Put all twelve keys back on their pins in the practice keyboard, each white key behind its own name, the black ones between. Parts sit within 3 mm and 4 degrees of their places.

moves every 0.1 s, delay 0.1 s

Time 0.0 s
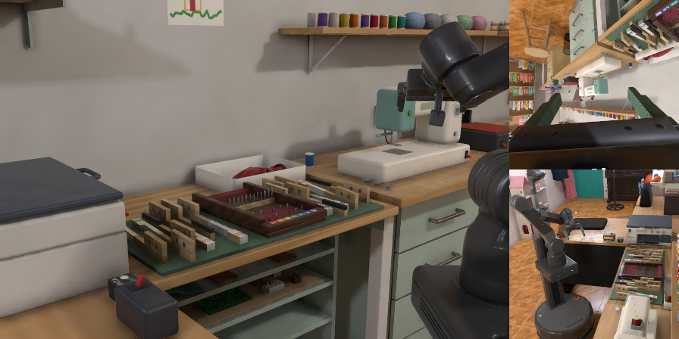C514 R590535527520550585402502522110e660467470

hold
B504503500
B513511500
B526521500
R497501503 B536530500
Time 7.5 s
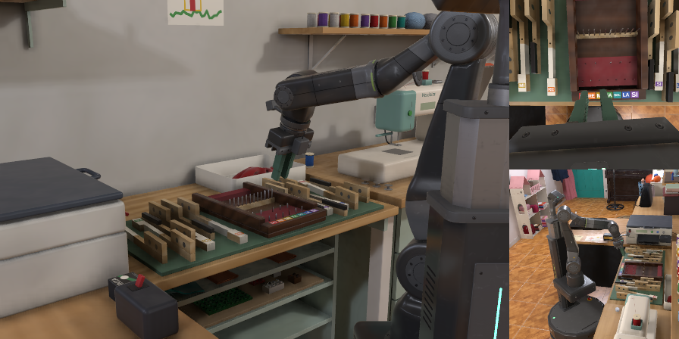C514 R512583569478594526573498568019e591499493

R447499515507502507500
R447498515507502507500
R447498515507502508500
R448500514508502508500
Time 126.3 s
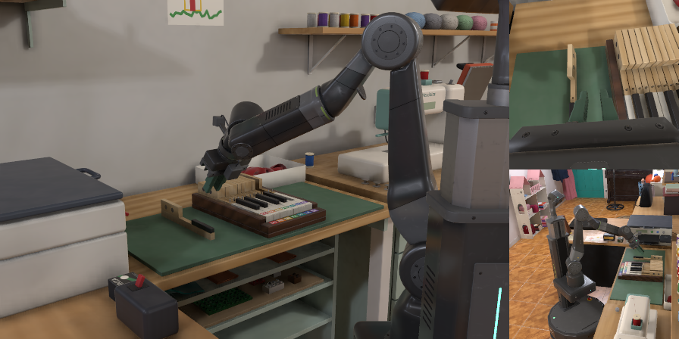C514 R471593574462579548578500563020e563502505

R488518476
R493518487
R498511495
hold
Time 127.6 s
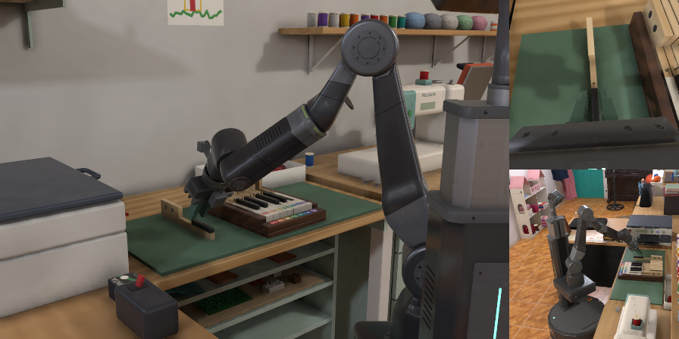C514 R464607564462579547578500563020e553505506

R500506501500500500500
R500501500
hold
R501499500500500500480
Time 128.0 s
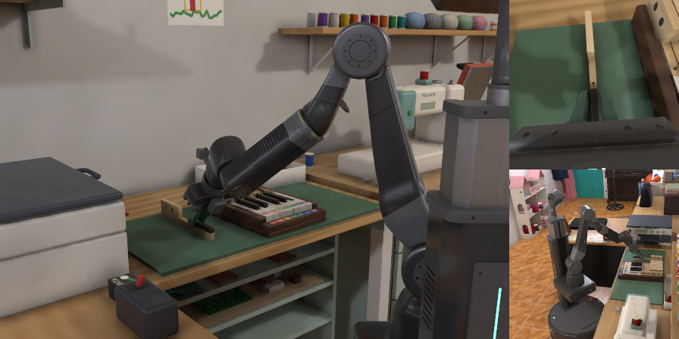C514 R464610565462579547578500563020e550506507

hold
hold
hold
hold
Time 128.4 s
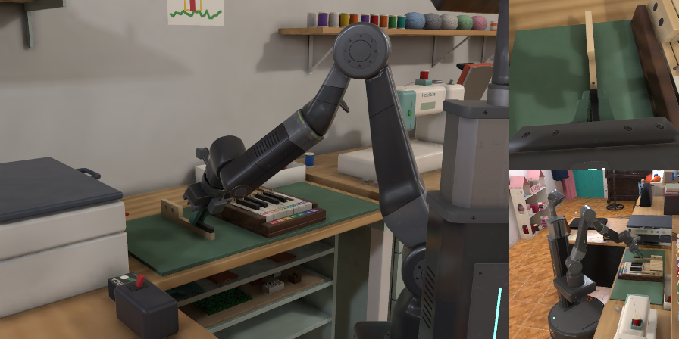C514 R464610565462579547578500563012e550506507

hold
R500487500
R500473500
R503460501
R506455505
R516459513
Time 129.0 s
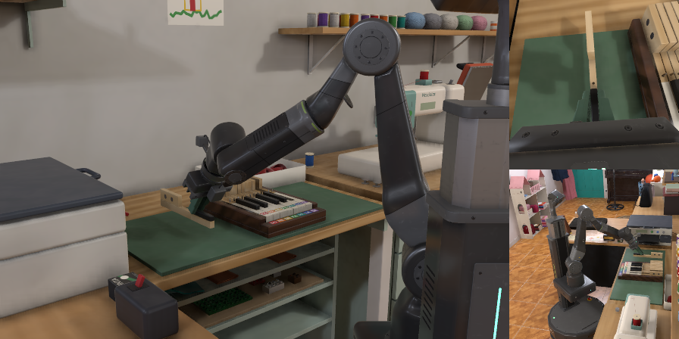C514 R464600565462579547578500563012e556504505

R526469522
R533482529
R537493532500499500500
R539499533
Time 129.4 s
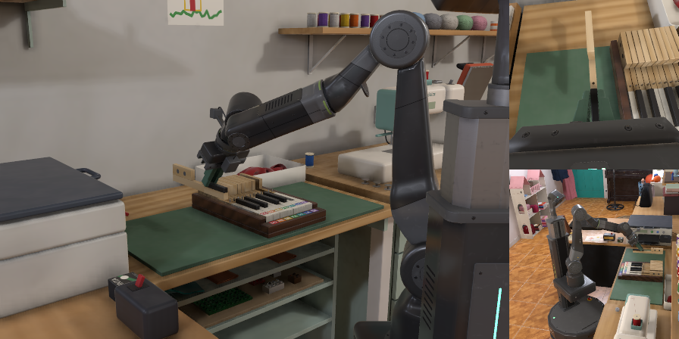C514 R473587573462580547578500563012e567501503

R539500534501499500500
R539499533
R539499533
R539499533
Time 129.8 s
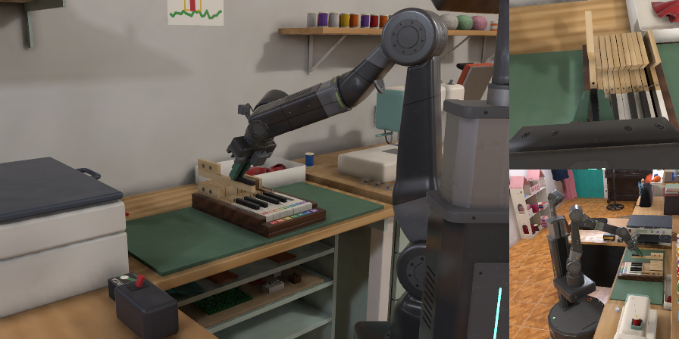C514 R490587587460579546576500565012e574500504

R539499533500499500500
R538501532
R534504529
R525508521501500499500
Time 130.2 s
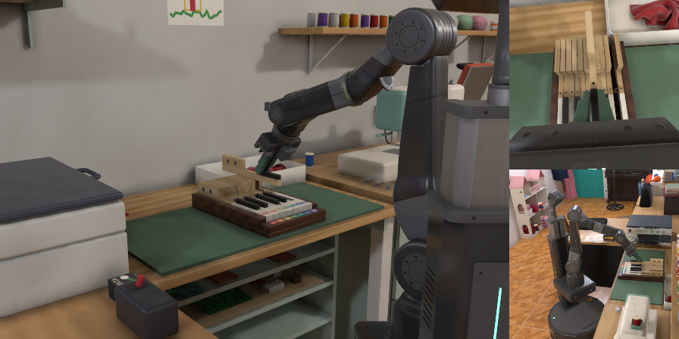C514 R506587601460579545575501566012e576500506

R516511513
R508508506
hold
hold
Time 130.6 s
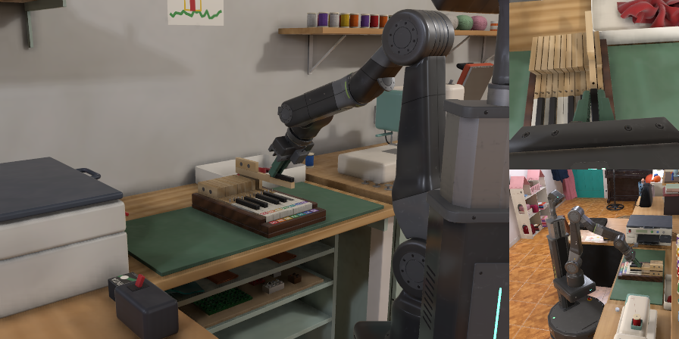C514 R513591608460579546575500566012e576501509

hold
hold
R501501499
R501502499
R500504500
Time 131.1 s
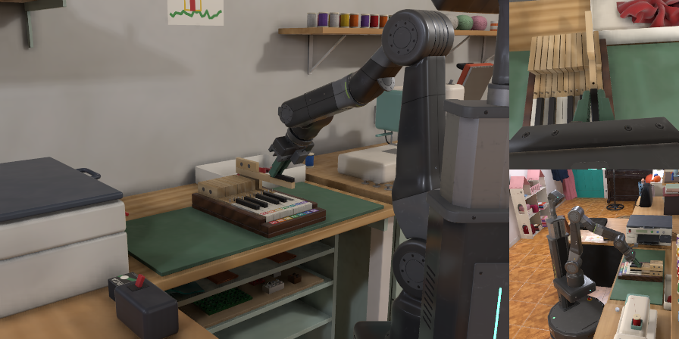C514 R514591608460579546575499566012e576500509

R500505500
R501505500
R501505499
R501505499
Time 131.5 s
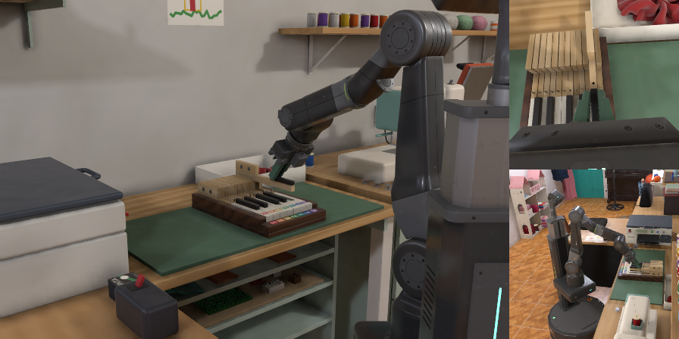C514 R513593608460579546575499566012e575501510

R500505499
R500505500
R501505500
R501505500
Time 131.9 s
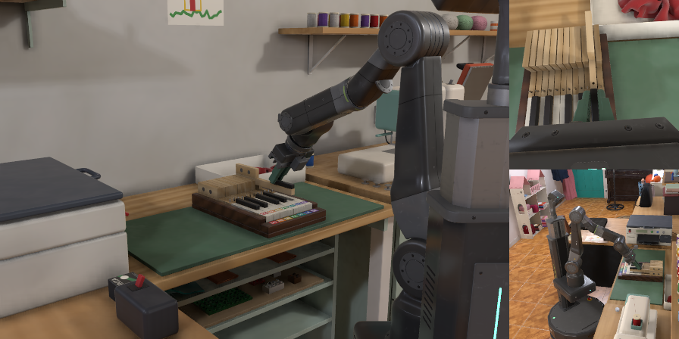C514 R513596608460579546575499566012e574501511

R501505500
R500505500
R501505499
R501505499
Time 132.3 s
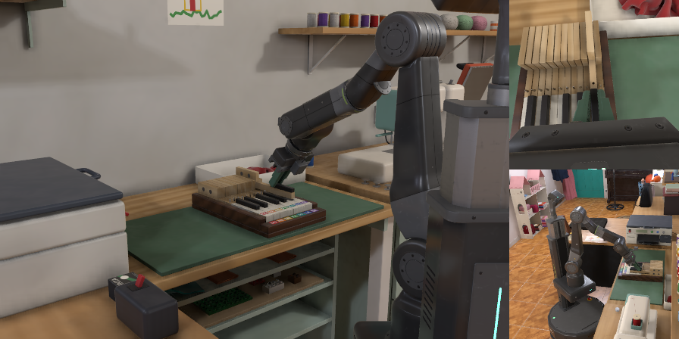C514 R513598608460579546575499566012e573501512

R501505499
R500505500
R500505500
R501505500
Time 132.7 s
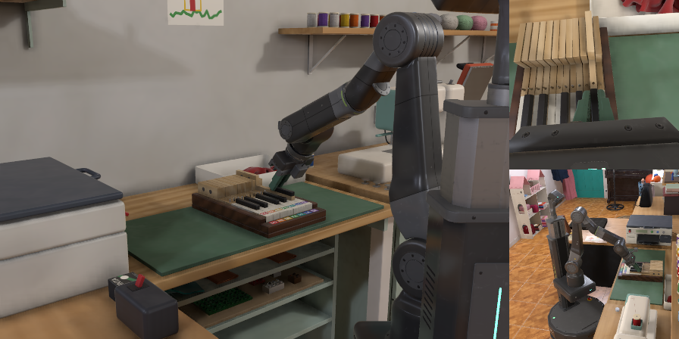C514 R514601608460579546575499566012e572502513

R501505499
R501505499
R500503500
R501501500
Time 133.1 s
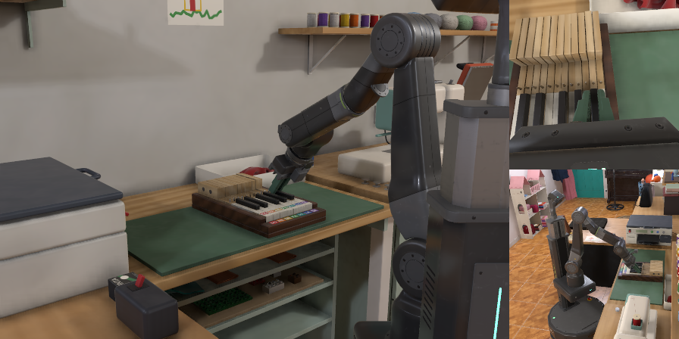C514 R514603608460579546575499566012e571502515

hold
hold
hold
R500500499500500500510
R500500499500500500506
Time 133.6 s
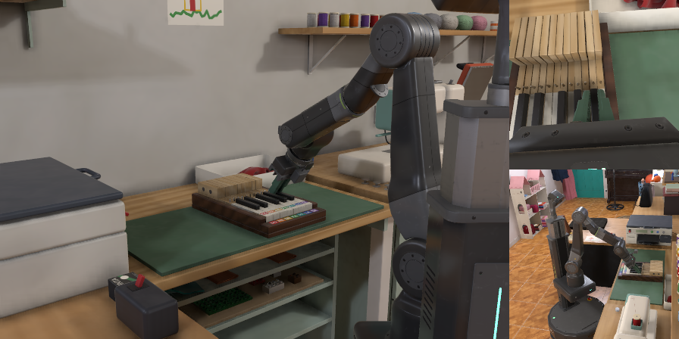C514 R514604608460579546575499566012e571502515

hold
R501500500
hold
hold
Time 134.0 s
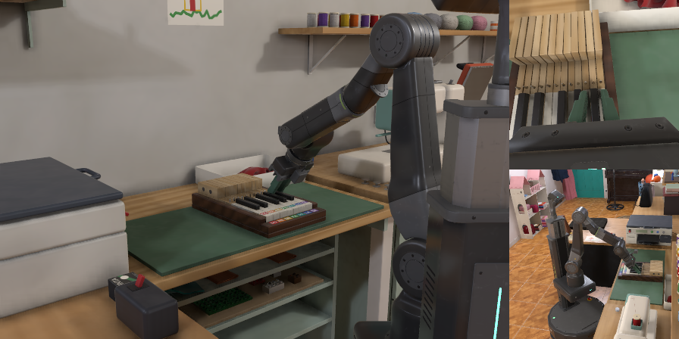C514 R514604608460579546575499566018e571502515

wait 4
R500486500
R501472499
R503459497499500500500
R505452495498500499500
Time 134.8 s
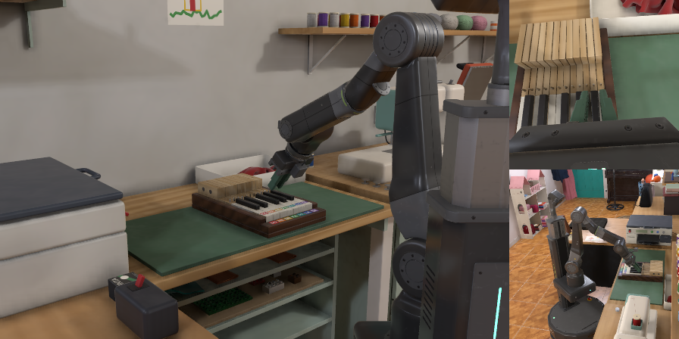C514 R514598608460579546575499566018e573501512

R509450490498500498500
R514454483497500497540
R520459476496501497540
R525465471496501497540
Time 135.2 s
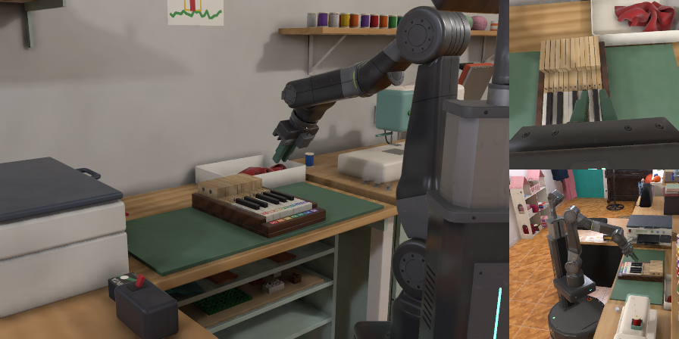C514 R517578604462582544575500566018e582499502

R529476467496500497540
R529486467496500497540
R524494472497500498540
R518499480498500498540
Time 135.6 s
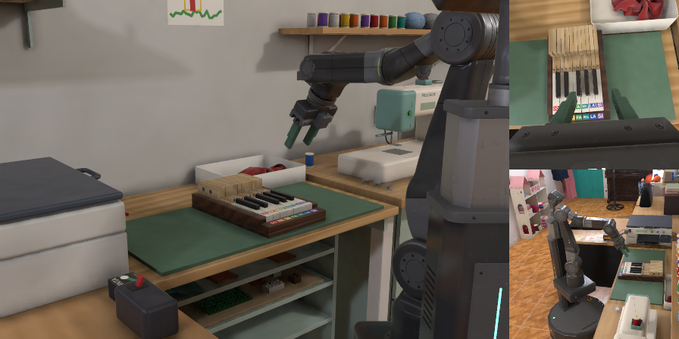C514 R529567590466586539576500565058e593500488

R510501489499500499538
hold
hold
hold
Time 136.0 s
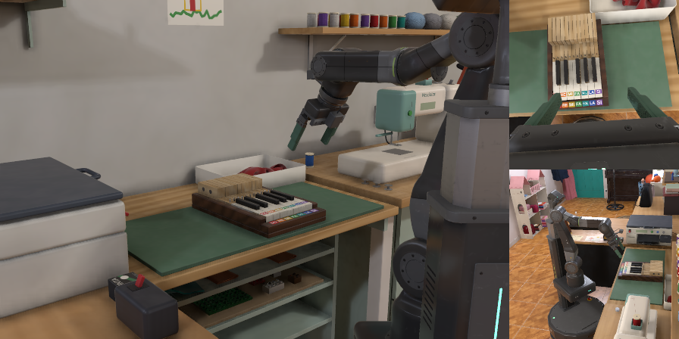C514 R533566585467586538576500565110e598500483

hold
hold
hold
hold
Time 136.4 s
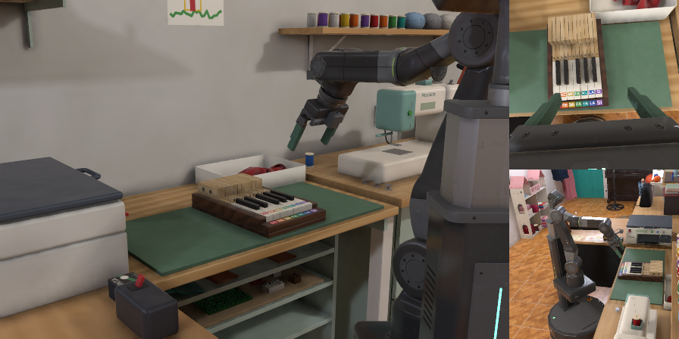C514 R533567585467587538576500565110e597500483

hold
hold
hold
hold
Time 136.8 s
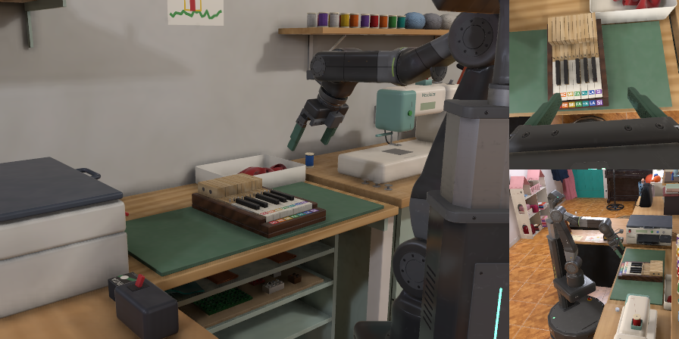C514 R533567585467587538576500565110e597500483

done
